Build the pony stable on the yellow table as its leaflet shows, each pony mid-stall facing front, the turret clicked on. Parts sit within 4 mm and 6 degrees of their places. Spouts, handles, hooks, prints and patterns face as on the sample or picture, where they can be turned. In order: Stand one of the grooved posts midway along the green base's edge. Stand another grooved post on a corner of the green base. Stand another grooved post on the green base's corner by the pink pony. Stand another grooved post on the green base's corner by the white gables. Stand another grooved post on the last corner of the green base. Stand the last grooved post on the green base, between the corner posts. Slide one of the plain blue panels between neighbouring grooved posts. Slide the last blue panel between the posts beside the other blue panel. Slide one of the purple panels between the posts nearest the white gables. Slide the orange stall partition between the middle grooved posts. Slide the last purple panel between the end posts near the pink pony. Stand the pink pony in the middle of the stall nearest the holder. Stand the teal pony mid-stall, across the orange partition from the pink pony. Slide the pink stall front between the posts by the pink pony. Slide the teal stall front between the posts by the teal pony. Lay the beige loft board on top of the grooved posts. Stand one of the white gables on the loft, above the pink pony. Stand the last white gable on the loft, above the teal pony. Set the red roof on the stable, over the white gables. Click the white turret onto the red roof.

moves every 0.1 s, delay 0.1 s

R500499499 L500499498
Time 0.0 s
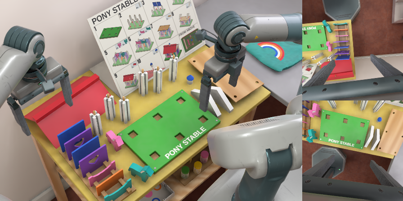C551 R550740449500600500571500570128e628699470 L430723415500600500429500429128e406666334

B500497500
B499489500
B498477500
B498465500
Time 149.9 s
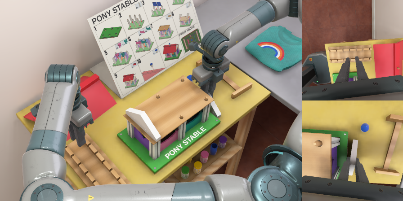C551 R549787485500600500580500559017e621710529 L446751415500600500429500570020e453682330

R500461499500499500500 L488507539501500501500
R500446499500498500500 L483511555
R498434498500497500500 L480514566e501506568
R497429497500496500500 L478515572501500501500e505506575
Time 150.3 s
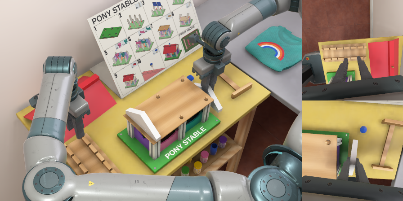C551 R549776485500600500580500560017e621705530 L442753427500600500429500570033e452683340

R494427494500496500500 L477515573502500502500
R489429491500496500500 L477515574
R478443483500496499500e467465490 L477515574
R468460476e457475486 L477516573502500502500
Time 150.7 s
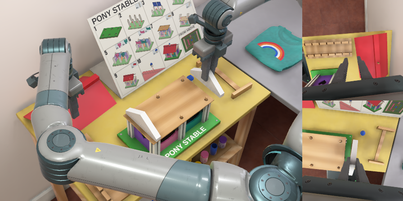C551 R546754483499600500577500563017e618693530 L435758450500600501429499570033e454685363

R468482477500497499500e459487486 L478517568
R475497482 L480519561
R485506489 L484520551501499503500
L489522537
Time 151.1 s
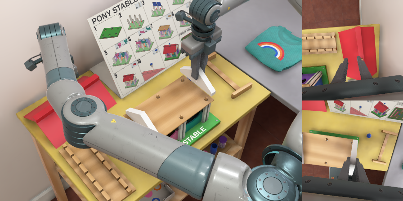C551 R537748477501600500575499566017e606686526 L428764471499600502429498570033e463690388

L493520524501500503500
R500500498500500501500 L496515511
hold
L500502500501500501500
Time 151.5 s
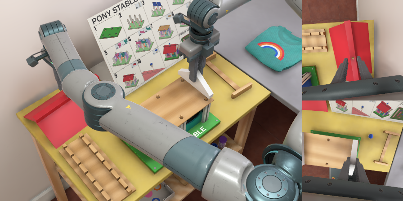C551 R536750476500600500575500566017e604687525 L426770479498600502429497570033e472696404

R500499499
hold
hold
L502499498
hold
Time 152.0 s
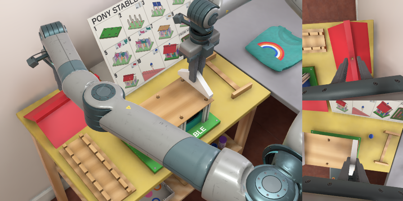C551 R536750476500600500575500566017e604687525 L426771479497600503429496570033e472696404

R501502499
R501506499
R501509499
R501510499
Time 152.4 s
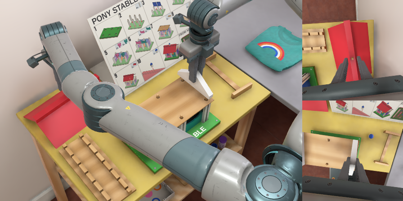C551 R536750476500600500575500566017e604688525 L426771479497600503429496570033e472696403

R501511500
R501512500
R501512500
R500511499
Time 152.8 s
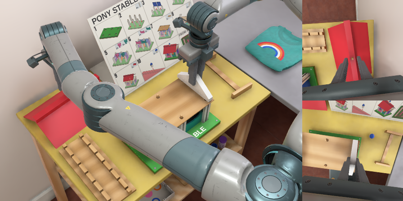C551 R536754476500600500575500566017e604690525 L426771479497600503429496570033e472696403

R500508499
hold
hold
hold
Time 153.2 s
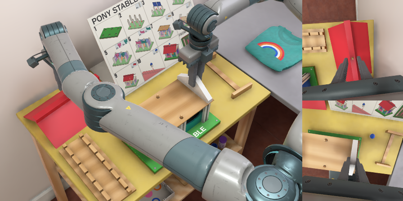C551 R536756476500600500575500566017e604691525 L426771479497600503429495570033e472696403

R501502499 L501510499
R501500499 L500519500
R501499499 L500527500
L500525500
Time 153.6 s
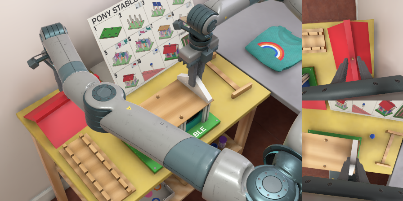C551 R536756476500600500575500566017e604691525 L426773479497600503429496570033e473698404

L501518499
hold
hold
R501499499500499500513 L502500498500500500467
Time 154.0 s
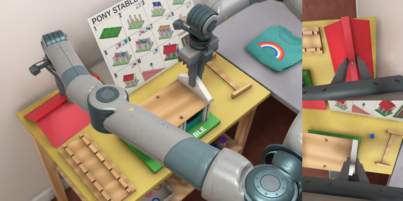C551 R536756476500600500575500566017e604691525 L425780479497600503429496570033e474702406

hold
hold
hold
hold
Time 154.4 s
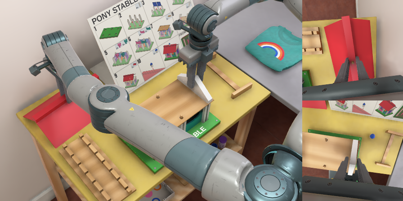C551 R536756476500600500575500566030e604691525 L425780480497600503429496570022e475702407

hold
hold
L503499497
L504499496
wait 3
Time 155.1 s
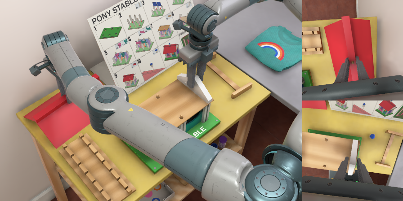C551 R536756476500600500575500566030e604691525 L426780479497600503429496570022e474702406

hold
R500492499 L502489498
R500482500 L502478498
R501467502 L503457497e495475497
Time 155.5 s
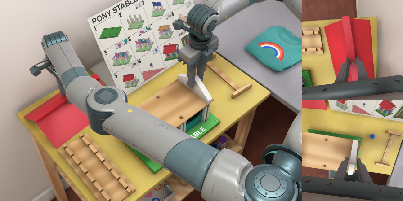C551 R536755476500600500575500566030e604691525 L426780479497600503429496570022e474702405

R504457507500498500500 L504439497
R509463524500494500500 L504426496
R514477542500490500500 L505421496
R519492556500488500500 L505421496
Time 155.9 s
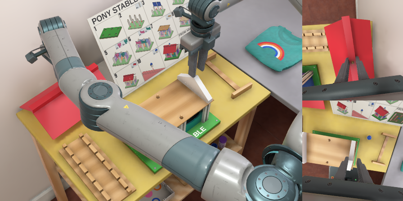C551 R537744480500600500573500569030e606685526 L426762478497600503429496570022e471693402

R520500564500486500500e545506514 L504421497
R521503566500486500500e544505512 L504421496
R521505565501485500500 L504420496
R521508562501486500500 L504420495
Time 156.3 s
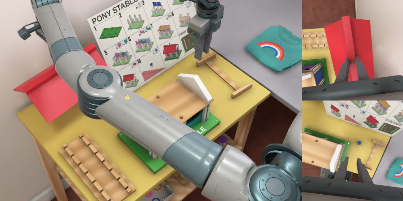C551 R543743499500600499562501578030e619686530 L427739478497600503429496570022e471680401

R519512556501487500500 L505421495
R514516540501491500500 L508425495
R508518523 L512429495e543465537
R503516508 L516441493e529470523
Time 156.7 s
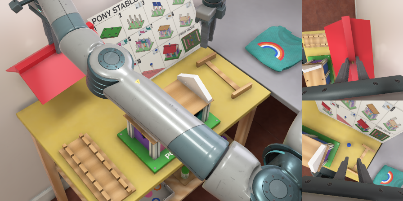C551 R548747516500600500551500586030e630688532 L428715477497600503429496570022e477668406

L520455492500501500500e509475500
L523467491e490480480
L524475489e484484474
L525477489500501499500e488488477
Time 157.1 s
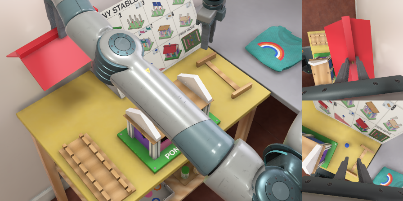C551 R548751517500600500551500586030e632691532 L433701476497600502429496571022e482658407

L536477489e486488473
L549477487e483488469
L562479484499501499500e483488464
L570483481499502499500e486487466
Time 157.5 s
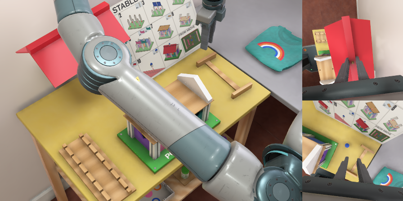C551 R548751517500600500551500586030e632691532 L442695474497600502430496571022e476654397

L575488481e492482469
L577492481499502498500e496482474
L578496481499502498500e498485480
L578498481499502498500e500489486
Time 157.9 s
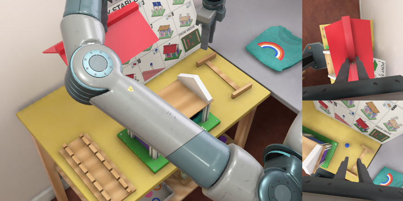C551 R548751517500600500551500586030e632691532 L466690468497600502431497572022e472648386

L578499481e501491492
L578501482499502498500e504491496
L577504482e505491500
L576510482499502498500e506493504
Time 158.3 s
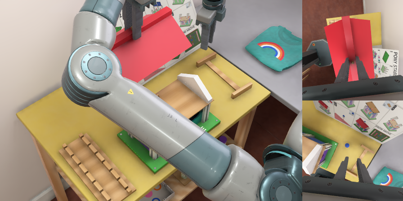C551 R548751517500600500551500586030e632691532 L490691462498600501432498574022e472644381

L570522484
L560537486499502498500
L543553490
L525565493e489529510
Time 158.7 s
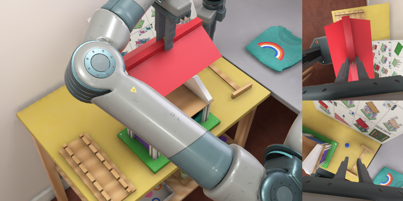C551 R548751517500600500551500586030e632691532 L511698458499600501434499575022e473642382

L511573496e486539511
L504575498e484546511
L502576498e485549511
L502575498e487547510
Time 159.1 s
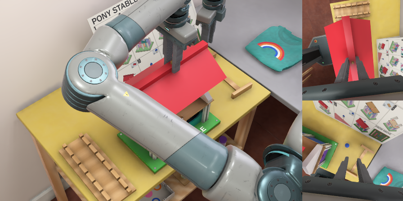C551 R548751517500600500551500586030e631691532 L515717457500600500434500575022e470652385

L501565498
L501551498
L500532499
L501517498
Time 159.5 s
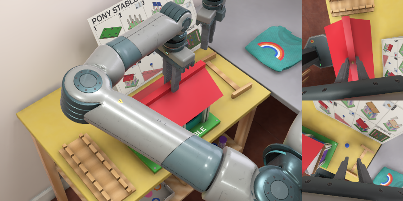C551 R548751517500600500551500586030e632691532 L515740457500600500434500575022e466665387

hold
hold
L500499499
hold
hold
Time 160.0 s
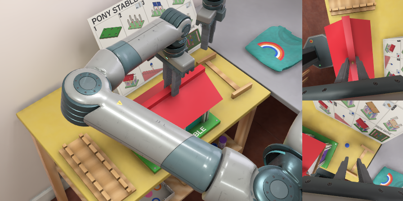C551 R548751517500600500551500586030e632691532 L515743457500600500434500575022e466668388

hold
L500498499
R500499498 L499498500
hold
hold
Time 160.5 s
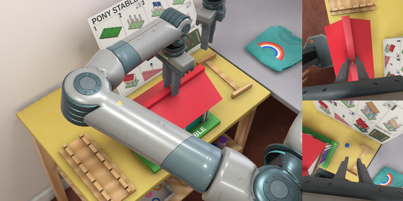C551 R548751517500600500551500586030e632691532 L515743457500600500434500575022e466668388

hold
L500499499500500501500
L499503499501500502500
L499508499502500503500
L500511499503500503500
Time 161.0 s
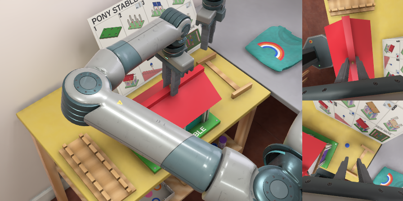C551 R548751517500600500551500586030e631691532 L514744457499600501434499575022e466668388

L500511499
L500508499
hold
hold
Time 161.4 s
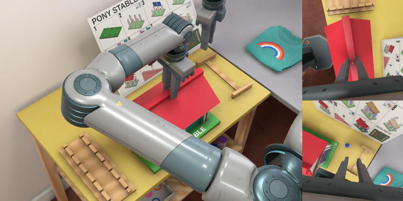C551 R548751517500600500551500586030e631691532 L514747457497600503434496575022e465670388

hold
L500500499500500500512
hold
L500500499
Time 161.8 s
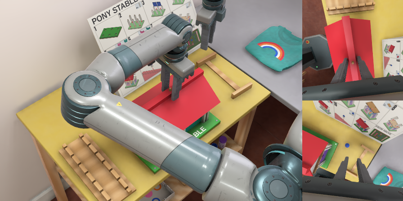C551 R548751517500600500551500586030e631691532 L514748457498600503434497575034e465670388

hold
R500500498500500500512 L500498498
R497507497 L500490497
R492519496 L496479493
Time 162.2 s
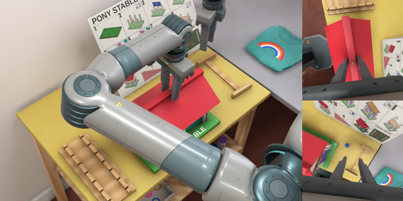C551 R548751517500600500551500586042e631691532 L514748457498600503434497575034e465670388

R485537494 L485469482
R479554492 L472464469499500500500e488482460
R474565489 L459468456e483485444
R473568489 L451475448499500499500
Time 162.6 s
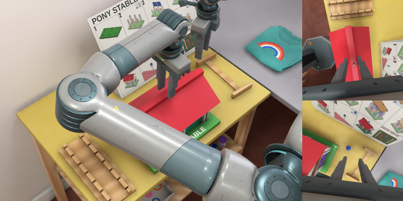C551 R544763515500600500551500586042e628695532 L509739452497600502434497575034e463667382

R478559490 L447482444
R485546493 L445487442499500499500
R492528496 L445490442e487507426
R497514498 L445492442
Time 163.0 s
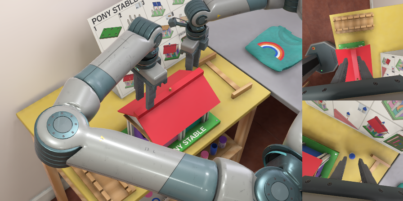C551 R537781513501600500551500586042e620706530 L493733435499600502434498575034e457665360

L445492442499500500500
L445493442
L445495443499500499500
L447500446e504514442
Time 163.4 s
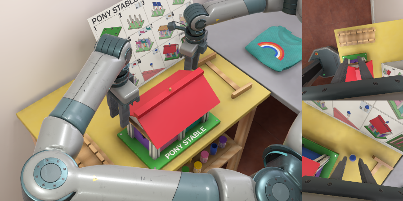C551 R536783512500600500551500586042e619708529 L475731418499600502434498575034e455669337

L458508457
L471514470499500500500
L485513484
L494509493
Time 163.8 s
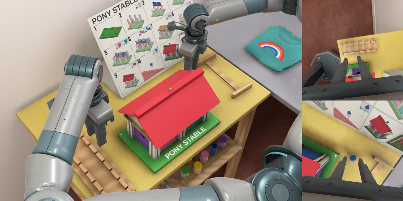C551 R536783512500600500551500586042e619708529 L462734405501600501434500575034e456673320

hold
L501500499
hold
hold
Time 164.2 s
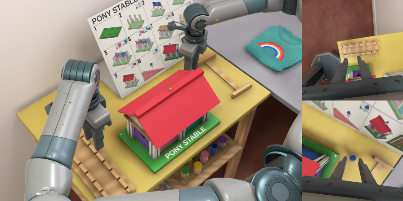C551 R536783512500600500551500586042e619708529 L461736404500600500434500575034e456674319

hold
hold
hold
R502499501 L502499501
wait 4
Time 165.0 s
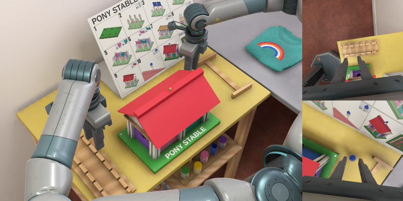C551 R536783513500600500551500586042e620708529 L461735404500600500434500575034e456674319

R501511499
R501523499500499500500
R501531499
R500531500
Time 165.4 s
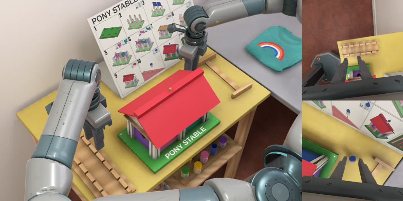C551 R537787513500600500550500586042e620709529 L461735404500600501434500575034e456674319

R501522500
R501512500
hold
R501500500500500500460
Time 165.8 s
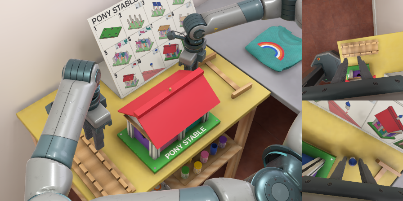C551 R536794513500600500550500587042e619714528 L461736404500600500434500575034e456674319

R501499500500500500460
R501499500500500500460
R501499500500500500490
R501499500500500500490
R501499500500500500490
hold
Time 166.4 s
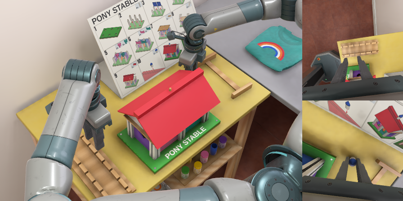C551 R536794513501600500550500587025e619714528 L461736404500600500434500575034e456674319

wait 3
R500491499
R500480499e499487502
R500461498
R500446496
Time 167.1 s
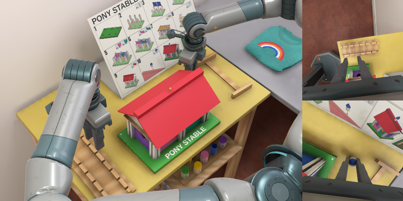C551 R536791513500600500550500587025e619713528 L461735404500600500434500575034e456674319

R498434492
R497430488
R494429482
R492431476
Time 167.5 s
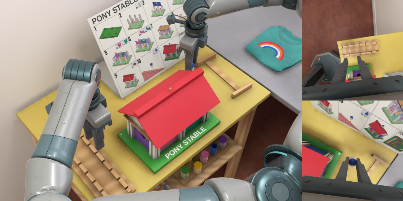C551 R535772510500600500550500587025e618703529 L461735404500600500434500575034e456674319

R489434469
R487438462
R484445454
R481452448
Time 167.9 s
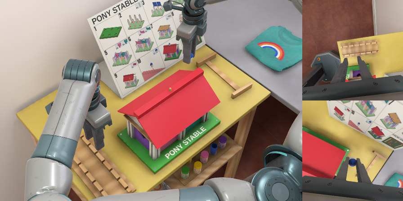C551 R531752501500600500550500587025e613692528 L461736404500600500434500575034e456674319

R479460443e458476482
R478466439e456477479
R477471436e453478475
R477474435
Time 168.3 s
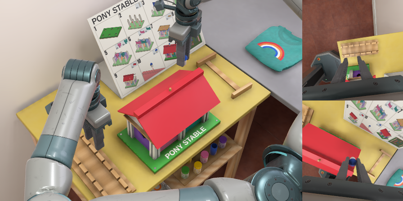C551 R525739484501600500550499587025e601684523 L461736404500600500434500575034e456674319

R476478435
R478484437
R482495450
R489505465
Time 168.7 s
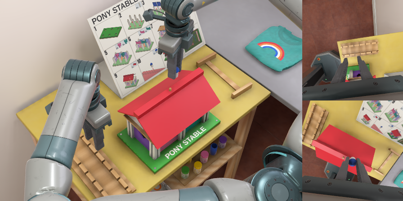C551 R518733466501600500550499587025e586678515 L461736404500600500434500575034e456674319

R495508482
R499507492
hold
R501500499500501501500
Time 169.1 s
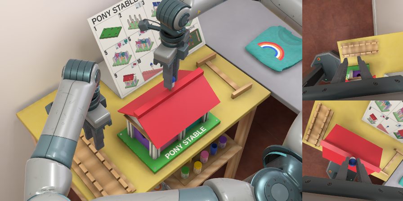C551 R514735457501600500550500587025e580679510 L461736404500600500434500575034e456674319

hold
hold
hold
R501504500
R501508500500500501500
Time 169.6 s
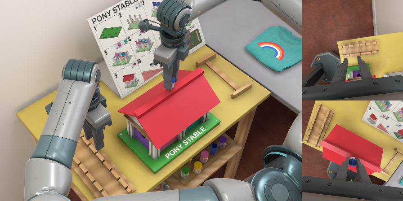C551 R514735457500600500551500586025e580679510 L461736404500600501434500575034e456674319

R501512500
R501512500
R501513500
R502513499
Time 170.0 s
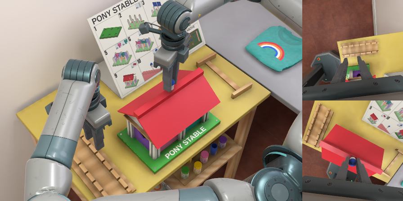C551 R514738457499600500551500586025e580681511 L461736404500600501434500575034e456674319

hold
R501505500
R501503500
hold
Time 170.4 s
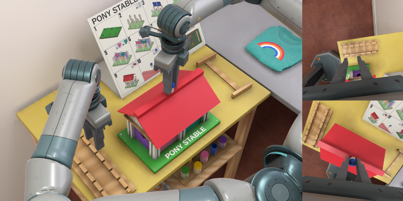C551 R514741457500600500551500586025e580682511 L461735404500600501434500575034e456674319

hold
R501500500
R501498500
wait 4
R501499500500500501515
